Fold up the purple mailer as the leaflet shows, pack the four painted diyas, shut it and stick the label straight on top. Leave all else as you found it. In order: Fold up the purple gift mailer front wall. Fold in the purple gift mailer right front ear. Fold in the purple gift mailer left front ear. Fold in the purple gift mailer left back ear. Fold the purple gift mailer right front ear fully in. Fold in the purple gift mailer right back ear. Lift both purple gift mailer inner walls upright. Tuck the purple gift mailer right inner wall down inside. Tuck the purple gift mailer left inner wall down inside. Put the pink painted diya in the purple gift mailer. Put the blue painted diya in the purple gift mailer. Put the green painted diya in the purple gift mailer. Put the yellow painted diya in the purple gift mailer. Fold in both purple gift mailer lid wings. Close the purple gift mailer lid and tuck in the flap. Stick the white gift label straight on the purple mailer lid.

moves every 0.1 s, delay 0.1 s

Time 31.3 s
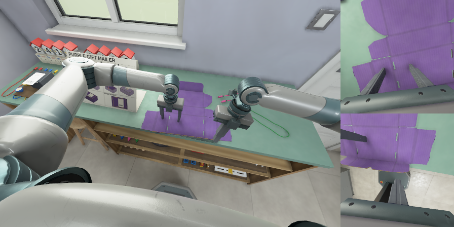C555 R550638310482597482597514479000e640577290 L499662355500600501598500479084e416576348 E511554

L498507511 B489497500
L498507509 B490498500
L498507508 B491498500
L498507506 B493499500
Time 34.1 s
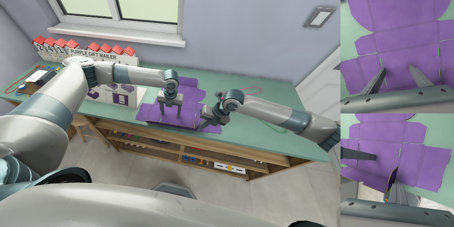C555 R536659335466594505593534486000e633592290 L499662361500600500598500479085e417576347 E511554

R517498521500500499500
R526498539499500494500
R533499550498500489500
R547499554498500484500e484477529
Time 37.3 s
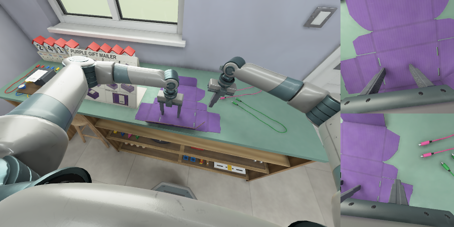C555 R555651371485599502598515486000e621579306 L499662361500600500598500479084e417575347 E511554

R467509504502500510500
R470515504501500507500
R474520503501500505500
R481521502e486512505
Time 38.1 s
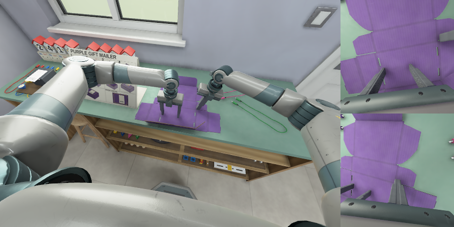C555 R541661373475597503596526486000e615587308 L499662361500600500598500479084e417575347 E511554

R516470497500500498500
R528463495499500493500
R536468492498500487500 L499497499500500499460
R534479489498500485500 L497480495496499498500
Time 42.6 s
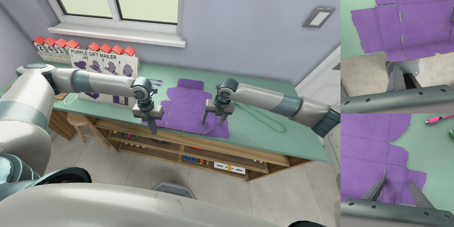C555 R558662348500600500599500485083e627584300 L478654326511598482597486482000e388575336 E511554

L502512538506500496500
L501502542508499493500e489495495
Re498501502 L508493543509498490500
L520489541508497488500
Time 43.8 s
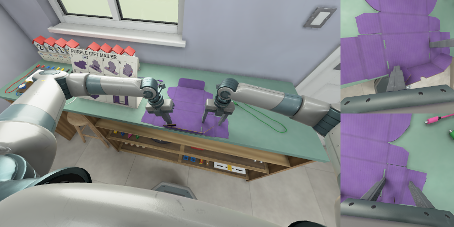C555 R558662348500600500599500483083e628583300 L500658342533594494592466482000e393582337 E511554

L497500510
L492498526e498490502
L489498546501500505500
L487499559502500511500
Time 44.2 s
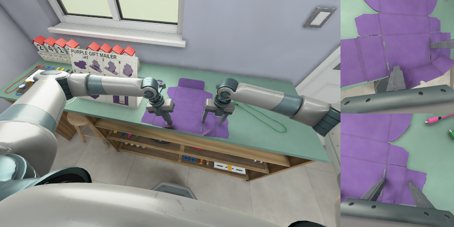C555 R558662348500600500599500483083e628583300 L498658348532594494593467482000e394581338 E511554

L475499566503500516500
L460499569504500519500
L449502572505500521500
L450507569505500521500e525483514
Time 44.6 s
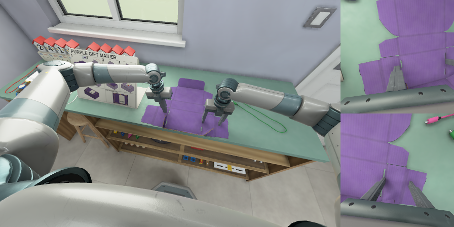C555 R558662348500600500599500483083e627583300 L487659372512599497597487481000e401574343 E511554

L466512549504500516500
L485513525
L504511505
L515505497
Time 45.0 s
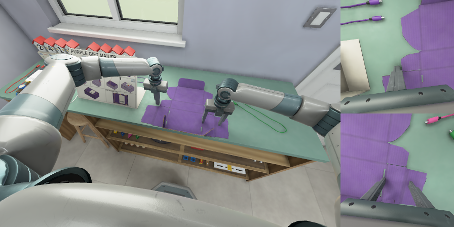C555 R558662348500600500599500483083e627583300 L478662384499600500598501480000e406572345 E511554

L515498496
L511494497
L511488497
L512481497
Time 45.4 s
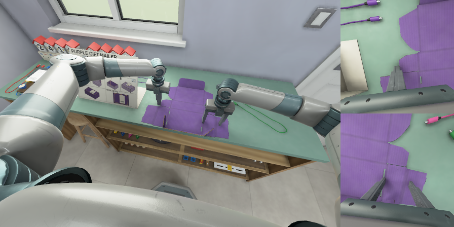C555 R559662348500600500599500483083e628583300 L481662384497600501598503481000e410573346 E511554

L515477496
L514478496
L501489498
L486503501
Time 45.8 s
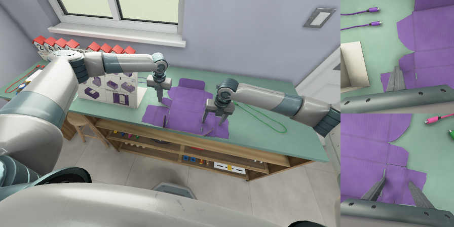C555 R558662348500600500598500483083e628583300 L483655384497600501598503480000e410570347 E511554

L483520502
L489527501499499497500
L504523499499500497500e503513498
L513510497499500497500e507506501
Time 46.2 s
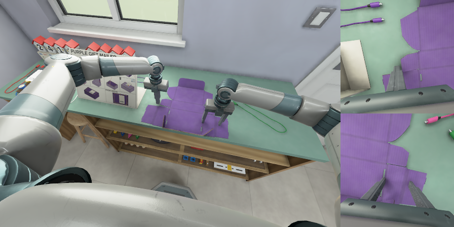C555 R558662348500600500599500483083e628583300 L479661384499600500598501481000e407572345 E511554

L515494497500500497500e507498503
L512483497500500497500e501493502
L516476496499500495500
L520474495499500494500
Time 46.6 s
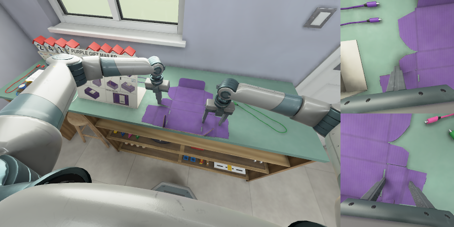C555 R559662348500600500598500483083e628583300 L482658384503600499598497481000e407571346 E511554

L527476494499500492500
L533480492498500491500
L537489492498500490500
L536496492498500490500
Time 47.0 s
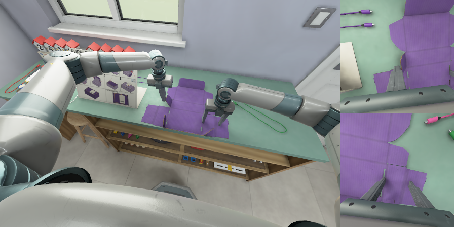C555 R558662348500600500598500483083e628583300 L490651382511599498598489481000e407570346 E511554

L534503493498500490500
L533509493498500490500
L530516494498500492500e513515500
L525521494499500495500
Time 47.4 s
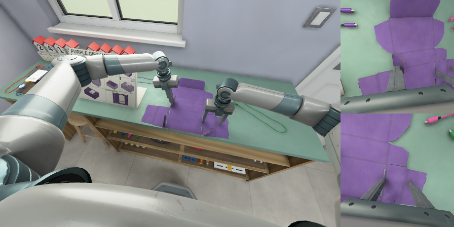C555 R558662348500600500598500483083e628583300 L502653380522597496596478481000e411574347 E511554

L518522496
L512520497
L506513498
L502503499
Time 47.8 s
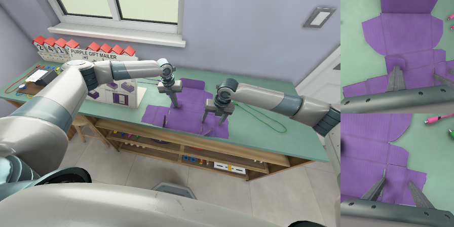C555 R558662348500600500598500483083e627583300 L508660378525597495595475481000e415578347 E511554

L494486501
L485471503501500502500
L472464506502500507500
R500504499500499500461 L463468506502500512500
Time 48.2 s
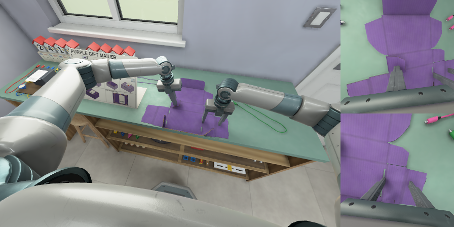C555 R558662348500600500598500483083e627583300 L504653379522597496596477481000e412575347 E511554

R499485499498499502500 L463480502502500515500e496475504
R499463498496499504460 L469492494502500515512e501481504
R497442491495499506460 L480505473503500513500
R494436478494500506460 L491514455502500510540
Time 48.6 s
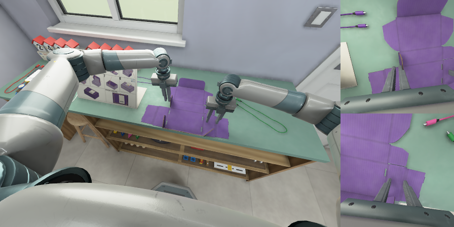C555 R558653346496600496599503483013e629578299 L493649377506600499598494481012e410567347 E511554

R490447459493500507486 L506523452502500507540
R486462445491501507500 L519527463500500503540
R484483434490501508500 L519528480500500501532
R484498432491501508500 L512526491
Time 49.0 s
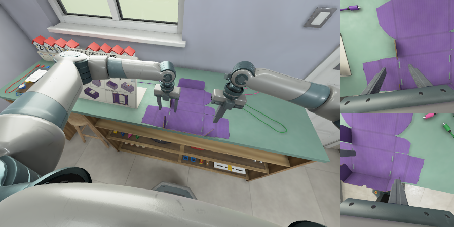C555 R554638334489599489598509482000e633574298 L496656365500600500598500481084e413571348 E511554

R486514440493500506500 L503521497
R489522454496500504500e508517484 L500515499
R493519472 L499508499
R497511488
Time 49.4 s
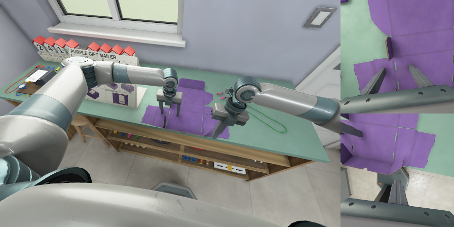C555 R550642315483597483597514481000e638578291 L498662364500600500598500481084e416576347 E511554

hold
hold
hold
hold
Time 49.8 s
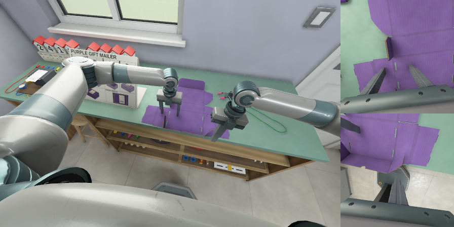C555 R550644313482597482597514481000e638580290 L498662364500600500598500481084e416576348 E511554

hold
R498520493503501499500
R498538491506502498500
R501543503506502498500
R507531524505501499500
R513514538507501501500
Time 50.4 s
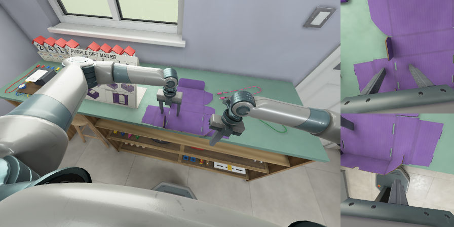C555 R550654312484598487597513480000e638585288 L498662364500600500598500481084e416576348 E511554

R516502540510501504500
R509490541513502506500
R497484542513502508500
R478486539510502509500e494499508
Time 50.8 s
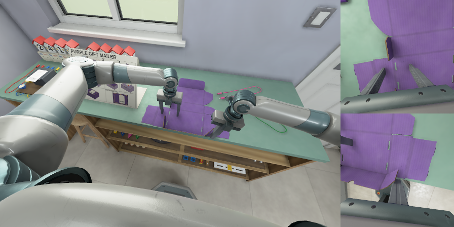C555 R554657325480598496596519480000e640585285 L498662364500600500598500481084e416576348 E511554

R466492531506501509500
R460501517503501508500
R462507505502500506500
R467512494502500504500
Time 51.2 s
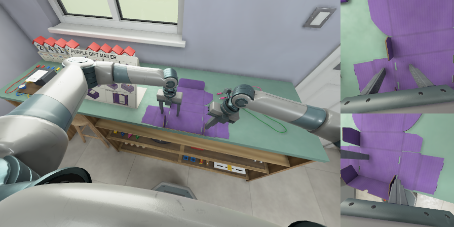C555 R545654336470595505593530481000e637587288 L498662364500600500598500481084e416576348 E511554

R473513489
R481510490
R492505496
R506499508
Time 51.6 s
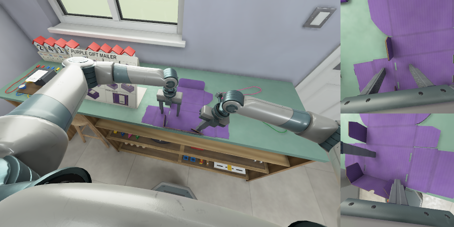C555 R535658334467594507592534481000e632592290 L498662364500600500598500481084e416576348 E511554

R517496518
R522497527499500497500
R521500530498500495500
R519502532498500492500
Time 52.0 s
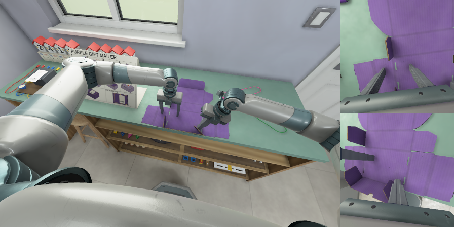C555 R539657339467594506592533481000e633591291 L498662364500600500598500481084e416576348 E511554

R522503533498500491500
R540501535498500487500e492482518
R559500538497500484500e496476516
R573502543497500480500
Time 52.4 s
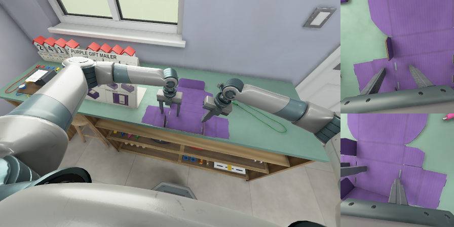C555 R547658350477597504595523481000e630587296 L498662364500600500598500481084e417576348 E511554

R572506543496500479500
R551512531497501484500
R524514516
R499511506
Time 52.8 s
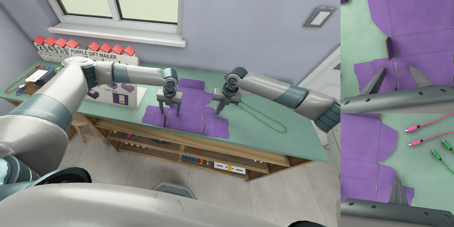C555 R570660364499600499598501480000e627580302 L498662364500600500598500481084e416576348 E511554

R485505504
R483498503
R489494502
R490488501
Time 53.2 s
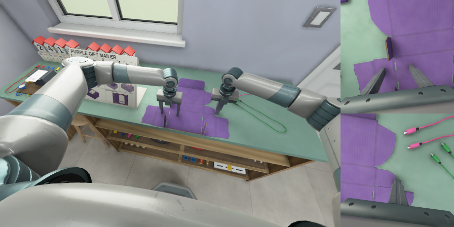C555 R570663366503600499598497479000e623581304 L498662364500600500598500481084e416576348 E511554

R489481501 L500507499
R486477502
R486478501
R499488499e504493499
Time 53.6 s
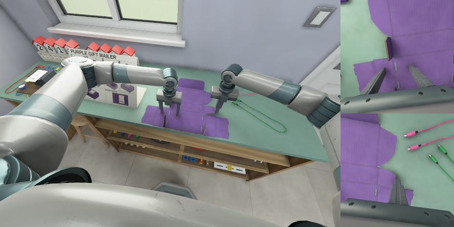C555 R568657367503600499598496479000e623579305 L497662364500600500598500481084e416576348 E511554

R514502495e512498491
R518519495500500502500
R511528496500500503500
R496523500501500503500
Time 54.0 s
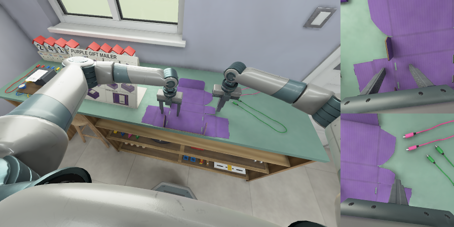C555 R571656366502600499598498480000e626577304 L498662364500600500598500481084e417576348 E511554

R487511502501500503500
R485494503501500503500
R488483502501500503500
R486475503501500504500
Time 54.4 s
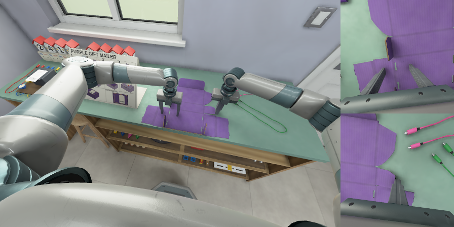C555 R569662366499600500598501480000e625581303 L498662364500600500598500481084e416576348 E511554

R482473504501500505500
R475475505502500507500
R469480506502500509500
R465489507502500510500e492503505
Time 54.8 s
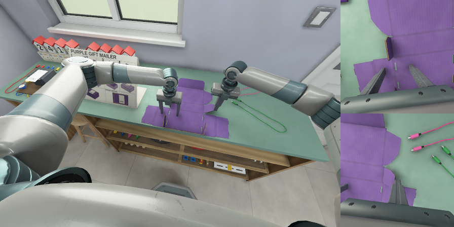C555 R564653367494600501598506480000e625578304 L498662364500600500598500481084e416576348 E511554

R464496507502500511500e491506505
R465503507502500510500
R466509507502500509500
R469516506502500507500
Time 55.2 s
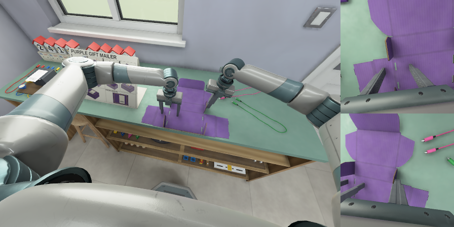C555 R553651370482598503596518480000e623580305 L498662364500600500598500481084e417576348 E511554

R475521505502500505500
R481522503501500503500
R488520502
R494513501
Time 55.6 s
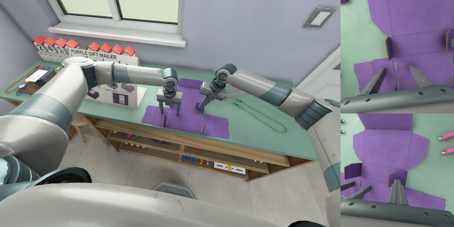C555 R543658372475597505595525481000e617586307 L498662364500600500598500481084e416576348 E511554

hold
hold
hold
hold
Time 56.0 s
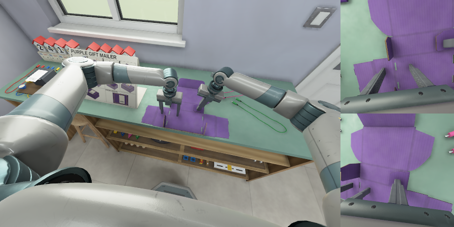C555 R542661372475597505595525481000e616587307 L498662364500600500598500481084e416576348 E511554

R501498500
R507485498500500499500
R515471496500500498500
R528464494499500493500e514472501
R536468491497500488500
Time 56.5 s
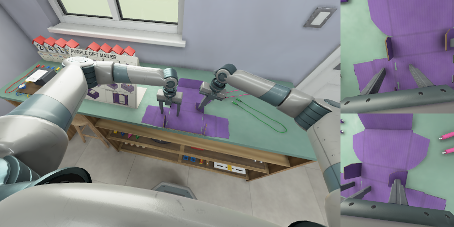C555 R545655371476597505595524481000e618585306 L498662364500600500598500481084e417576347 E511554

R535479488496500485500
R525491481496500485512 L500506499
R508506468497500487500 L500499499
R494514456498500490540 L497491500500501500514e499491502
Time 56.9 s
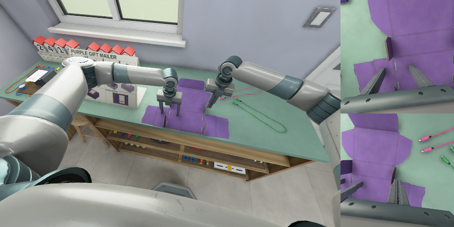C555 R555648366493600501598508480012e622576307 L498662364500600500598500481084e416576347 E511554

R498516458498500494538 L485487501e486489499
R510511468499500498540 L470486503500501499518e472488495
R523507478500500500537 L459490502
R526507481500500501540 L456493503500500498511
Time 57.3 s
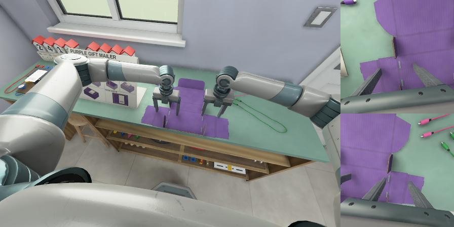C555 R556653353500600500598500480087e624578304 L492659364500600500598500480113e412573346 E511554

R526508482500500501534 L458494502
R524508482500500501508 L461496500500501499500
R519508481500500501500 L470499496
R513507482 L480501492
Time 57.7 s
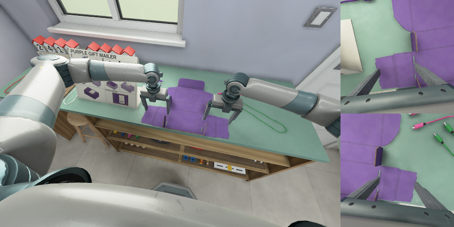C555 R565656347498600500598502480124e632579296 L478657365502600500598498480124e398571342 E511554

R507505487 L490502493
R503502493
hold
hold
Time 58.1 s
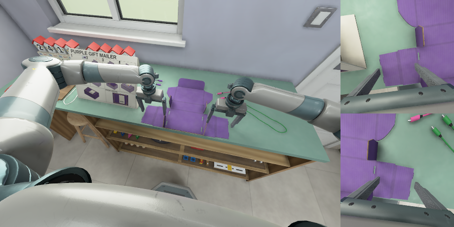C555 R568658344498600500598502480124e636580292 L474658363502600500598498479124e393571339 E511554

hold
hold
hold
L500499498
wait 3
